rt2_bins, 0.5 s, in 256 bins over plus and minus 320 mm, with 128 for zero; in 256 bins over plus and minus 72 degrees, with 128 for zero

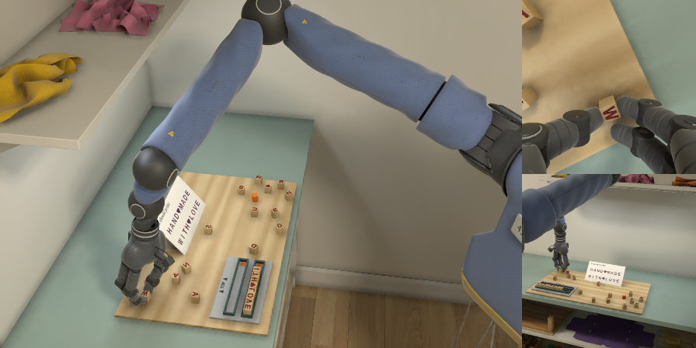R 797 -519 840, 11 -6 -99, 91 40 8, 9, tips 0 -17 175, 15 16 178, -15 13 176. Base. Camera 1017 576 1920, -36 -74 -57, -90 43 1

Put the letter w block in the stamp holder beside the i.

0 111 129 145 129 127 195 255 128 128 128 128 128 128 128 128 128 128 128 128
